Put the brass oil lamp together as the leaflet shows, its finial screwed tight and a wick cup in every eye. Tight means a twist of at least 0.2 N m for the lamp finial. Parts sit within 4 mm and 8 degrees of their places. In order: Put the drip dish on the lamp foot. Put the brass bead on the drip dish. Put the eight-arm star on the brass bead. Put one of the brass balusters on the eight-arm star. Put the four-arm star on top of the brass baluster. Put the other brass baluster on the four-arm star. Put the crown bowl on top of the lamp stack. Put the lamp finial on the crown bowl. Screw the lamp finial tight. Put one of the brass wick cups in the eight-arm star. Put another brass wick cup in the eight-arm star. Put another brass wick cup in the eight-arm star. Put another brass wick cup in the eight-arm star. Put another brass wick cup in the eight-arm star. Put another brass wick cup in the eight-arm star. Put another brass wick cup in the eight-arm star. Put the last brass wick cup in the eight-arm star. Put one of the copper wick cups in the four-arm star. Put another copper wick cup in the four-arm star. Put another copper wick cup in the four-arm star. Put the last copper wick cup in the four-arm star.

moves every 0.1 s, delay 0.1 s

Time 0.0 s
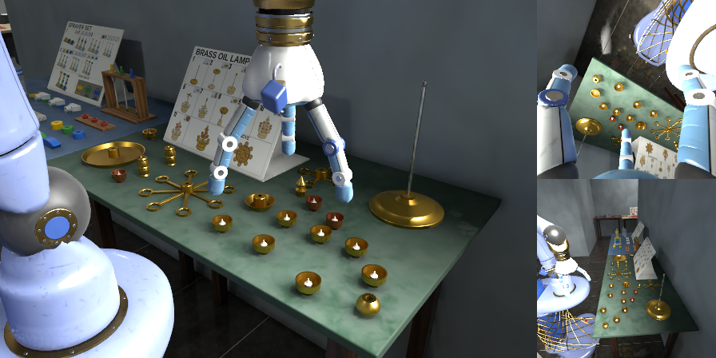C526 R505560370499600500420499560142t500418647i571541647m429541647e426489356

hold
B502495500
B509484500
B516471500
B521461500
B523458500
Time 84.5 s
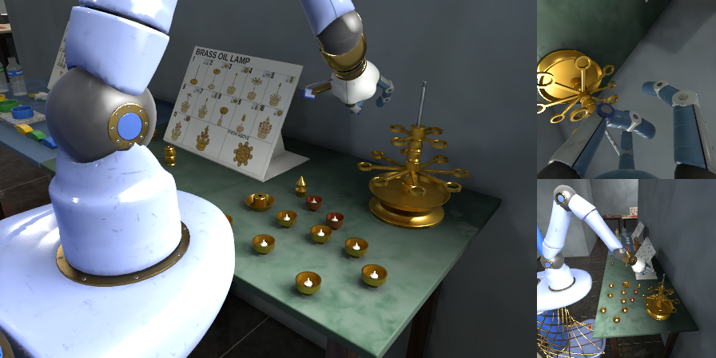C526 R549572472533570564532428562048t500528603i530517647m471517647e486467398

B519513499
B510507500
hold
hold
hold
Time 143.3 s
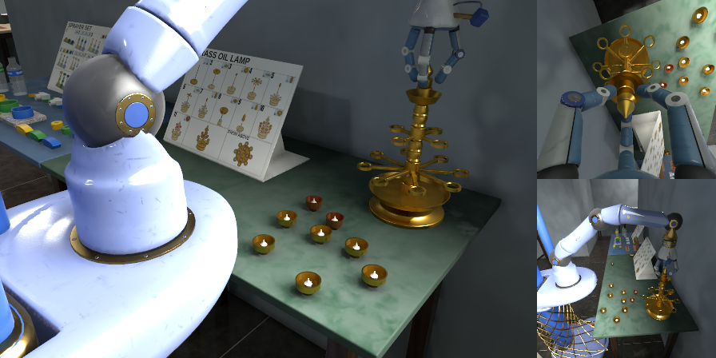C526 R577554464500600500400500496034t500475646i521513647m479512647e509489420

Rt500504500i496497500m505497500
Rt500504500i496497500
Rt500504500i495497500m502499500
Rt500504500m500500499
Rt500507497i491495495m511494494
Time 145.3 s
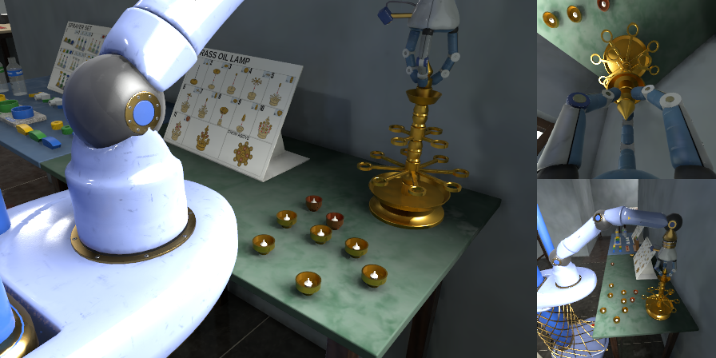C526 R577555464500600501559500581019t500482645i515507645m486511646e504491426

R500497498500559500500
R499497498500559500500
R499497498500560500500i468486476m528476475
R499497498500560500500
R499497498501560500500
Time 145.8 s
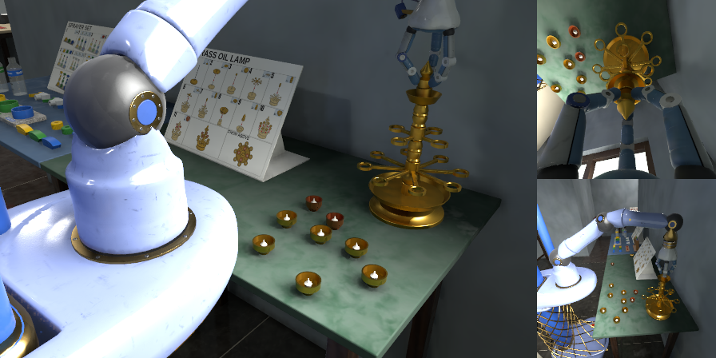C526 R577555464500600500599500484019t500482645i515508645m485510646e503494430

R498497498501560500500e496505507
R498497498500559500500
R498497499500559500500t500526485i468485476m529477475
R498498499500560500500
R498498499501560500500
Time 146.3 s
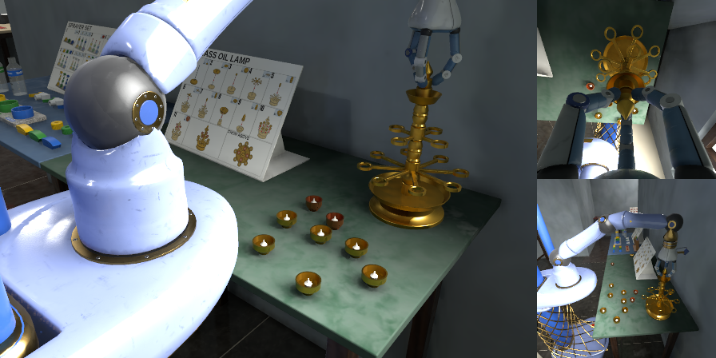C526 R578555464500600500529500404019t500482645i514508645m485509646e502497433

R498498500501559500500
R497498500500559500500e496506507
R498498500500560500500t500525484i470484477
R498498501500556499500
R498498501500535499500t500525485i471484478m529479476
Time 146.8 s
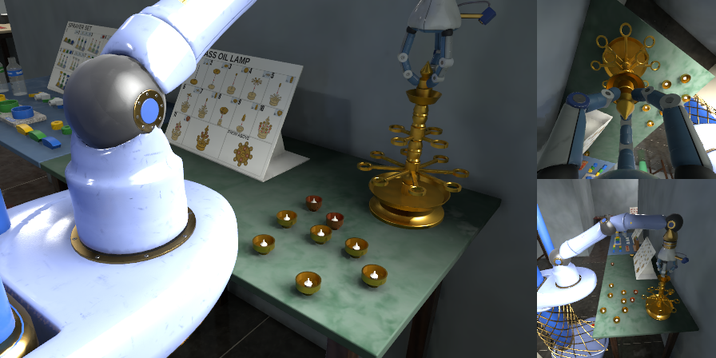C526 R577555463500600500428500431019t500482645i514509645m484508646e501500436

hold
R499498501501502500500t500526484i470484477m530478475
hold
R499498501500499500500
hold
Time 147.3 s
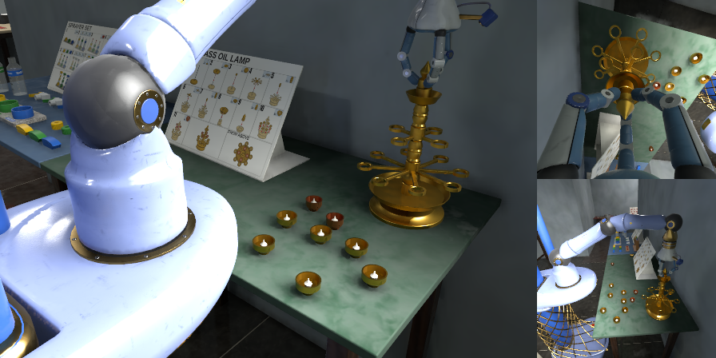C526 R577555463500600500415500448019t500482645i514508645m484508646e500501437

hold
Rt500520489i477487484m524483483
Rt500507497i491495496m509494496
Rt500499500i500501500m500500501
R499498501t500499500i501501500m499500500
Rt500499499i501501499m499501499
Rt500499499i501501499m498501499
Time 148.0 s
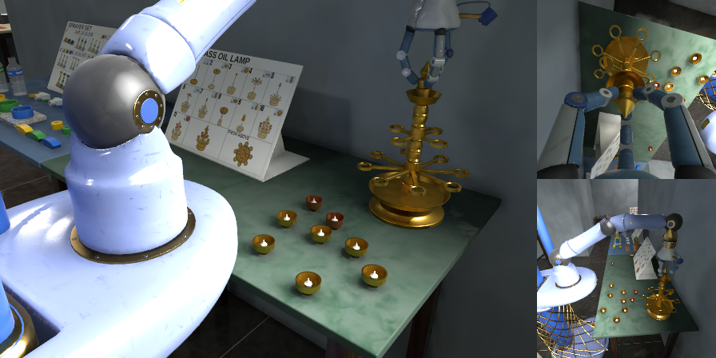C526 R577555464500600500415500447024t500479646i516510646m483509647e500501437

Rt500498499m498501499
Rm498501500
R500500500500496500500t500499500
R500500500500475500500t500501500
R500499500500453500500
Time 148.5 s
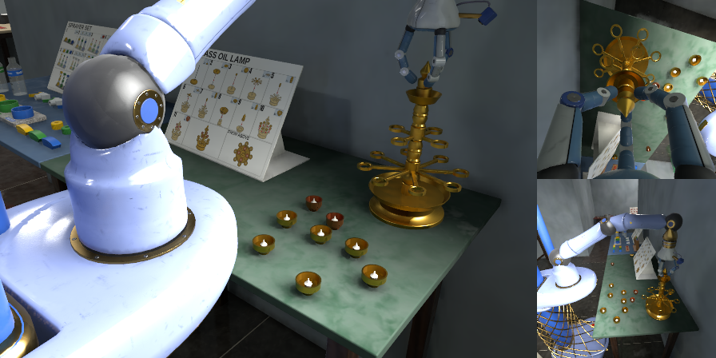C526 R577555464500600500419500441028t500477645i517511645m481510646e500501437

R500499499500443500500e501497497
R500500499499441500500
R500500500499440500500
R500499500500440500500
R500499500500440500500i500499500
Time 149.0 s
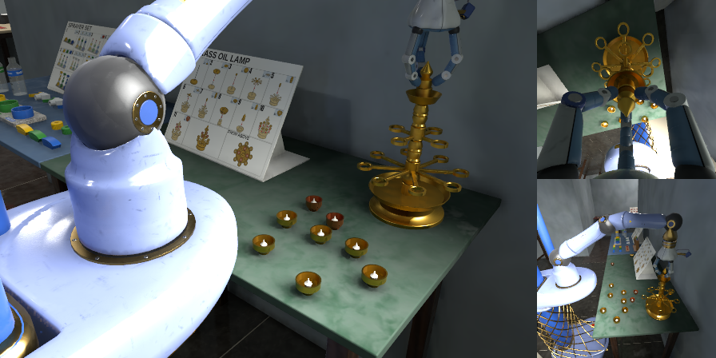C526 R577555464500600500512500401028t500478645i518511645m481510646e501498435

R500499500499440500500
R500500500499440500500
R500500500499440501500e502497496
R500499500500440501500i499498499
R500500500500440500500
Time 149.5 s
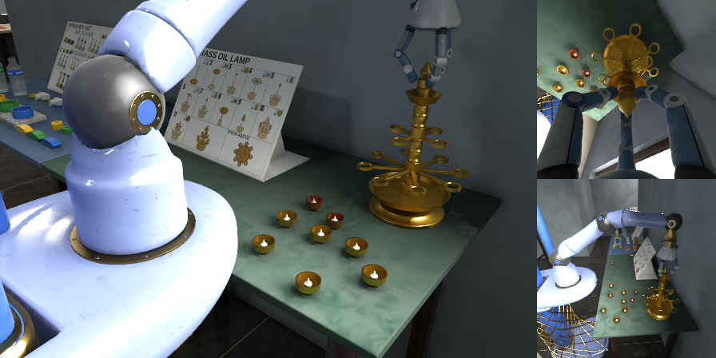C526 R577555464500600500594500467028t500478645i518511646m481510646e502495431

R500500499500440500500
R500499499499440500500
R500499500499441500500i498499500
R500499500499441500500e502499496
R500499500499440500500
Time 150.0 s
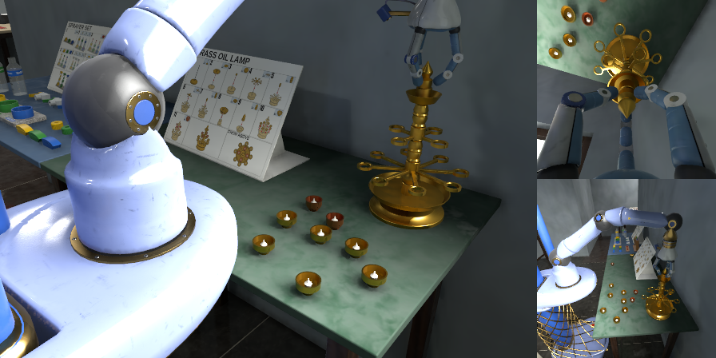C526 R577555464500600500571500570028t500478645i518510645m481510646e504492428

R500500500499440500500i498499499
R500500499500440500500
R500500499499440501500
R500499500499440500500
R500499500500441500500
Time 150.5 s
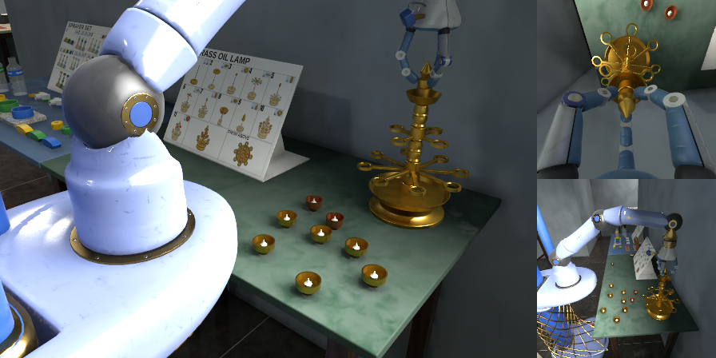C526 R577555464500600500468500595027t500478645i517511645m480511646e506491424

R500499499500441500500
R501500500499440500500e503499496
R500500501499440500500
R500500500499444500500
R500500499500465500500
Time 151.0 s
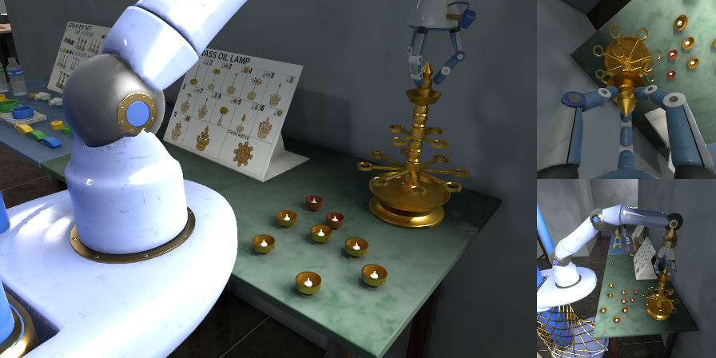C526 R577555464500600500401500514027t500478645i517511645m480511646e508490421

R500500500500487500500
hold
hold
Rt500499502i503501502m501500501
Rt500501502i503502502m503499501
Rt500502501
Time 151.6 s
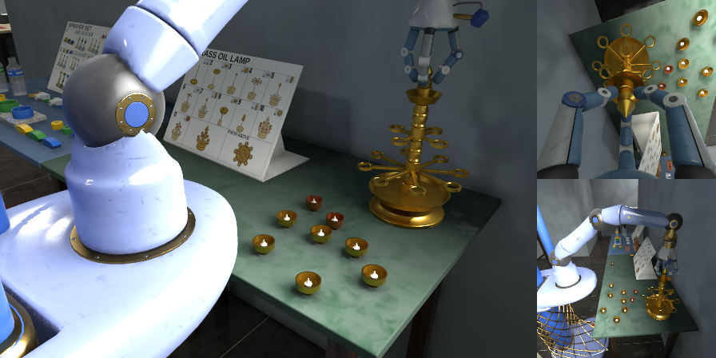C526 R577555464500600500400500493028t500477646i518511646m481511646e509489420

Rt500505500m504498500
Rt500504498i495497498m505497497
Rt500513494i483490491m517490490
R500500499500504500500t500514493i481489490m519489489
R500499499501523500500t500515493i483490490m519489489
R500498500501543500500t500517491i479488487m523487485
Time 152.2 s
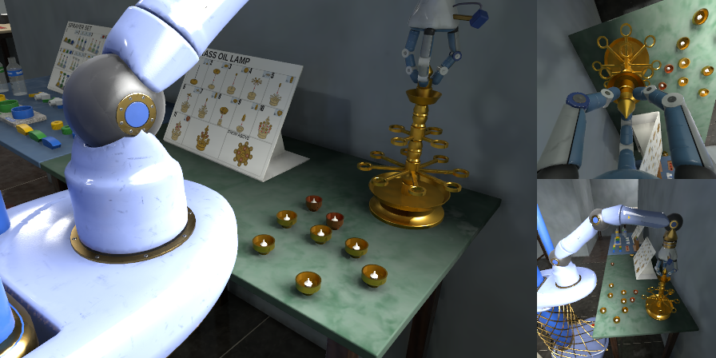C526 R577555464500600500400500495021t500481646i516509645m484509646e508489420

R500498500500552500500t500520489i476487484m526484482
R500498500500554500500t500522487i472486481m528482478
R499498500501555500500t500524485i469484477m530480475e494503508
R499497499501555500500t500527484i466483474m532478472
R499497500500555500500t500527483i466483473m533477471
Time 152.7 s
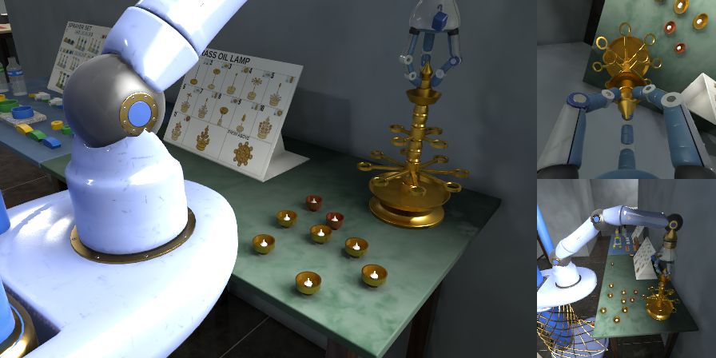C526 R577555464500600500435500576019t500483645i516508645m486510645e507490423

R500497500500554500500i466484473
R500497500501554500500i466484474
R499497500501555500500
R499497500500555500500
R499497500500554500500
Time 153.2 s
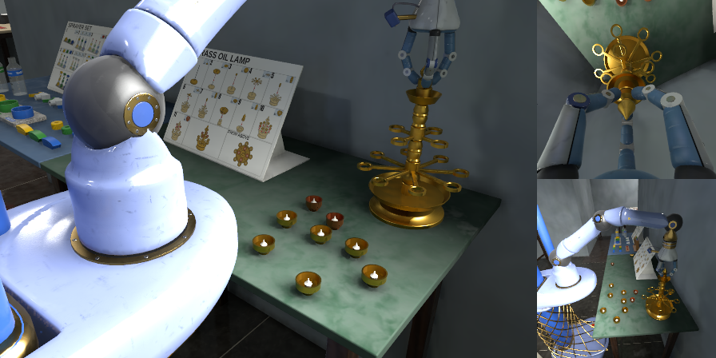C526 R577555464500600500531500595019t500483645i516508645m485510645e505492426

R499497500501554499500t500526484i466485475m532477472e495502508
R499497499501555499500
R499497500501555500500
R500497500501554500500
R499497500500550500500t500524486i468488477m529478475
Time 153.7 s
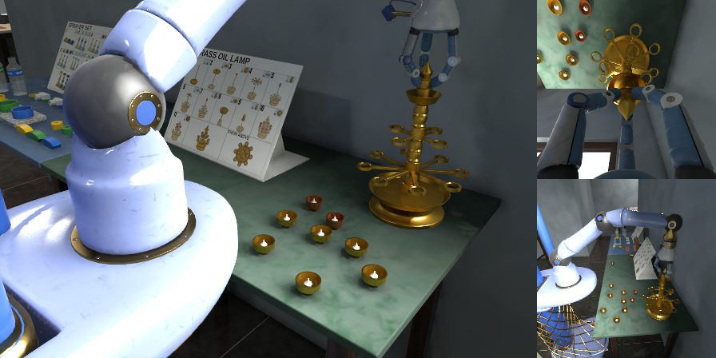C526 R577555464500600500597500524019t500483645i516507645m485510645e503494429

R499497500500544500500t500519490i473492484m523480482
R499497499500538500500t500521488i469492481m525476478
R499497499500533499500t500524486i466492478m527473474e496503505
R499497499500529499500t500525485i464493476m528471472
R498497499501525500500i464494477
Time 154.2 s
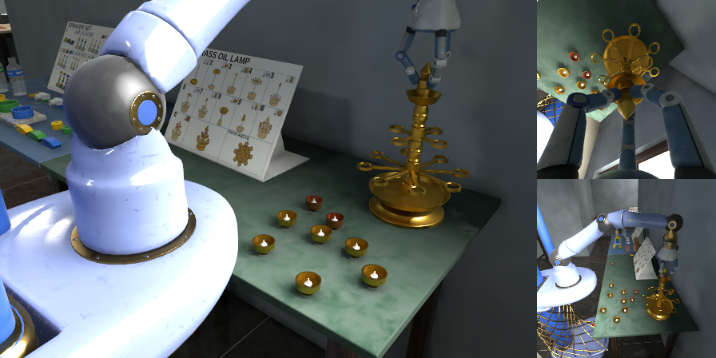C526 R577556464500600500586500449019t500483645i517504644m487512645e502496432

R499497499501523500500i464495477m526470474
R499497499500521500500t500524486m525470474
R499497499500513500500i464497478
R499497499500505500500m524469474
hold
